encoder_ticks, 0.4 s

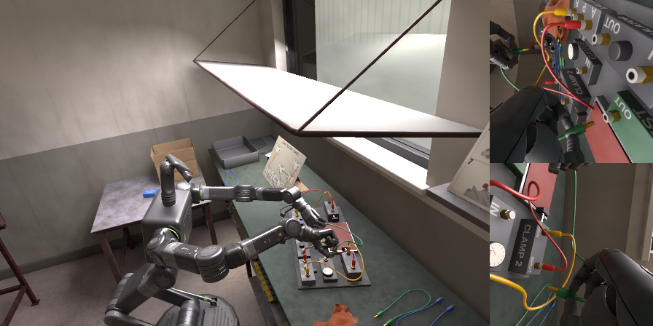R joints 121 40 -107 73 75 -40 -23, 752 -283 174, 57 -46 -68, 62 78 0, 1, tips 17 35 106, 18 56 108, 7 46 62, -10 44 55, -22 42 51. L joints 90 5 -60 50 72 -48 -71, 759 -48 100, 73 -1 -68, 2 100 0, 1, tips 19 -34 106, 19 -56 108, 6 -46 62, -10 -44 55, -22 -42 50. Torso joints 173. Base. Camera 532 -1189 1025, -7 90 -42, 99 2 -13
3422,2501,826,2876,2903,1588,1784,1,17,35,106,18,56,108,7,46,62,-10,44,55,-22,42,51,3078,2100,1362,2615,2865,1498,1243,1,19,-34,106,19,-56,108,6,-46,62,-10,-44,55,-22,-42,50,173,0,0,2048

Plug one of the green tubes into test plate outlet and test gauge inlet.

3422,2502,826,2876,2903,1588,1784,0,18,47,100,21,44,99,7,46,62,-10,43,56,-22,42,51,3078,2100,1362,2615,2865,1498,1244,0,20,-43,102,21,-47,103,6,-45,61,-10,-43,56,-22,-42,50,173,0,0,2048
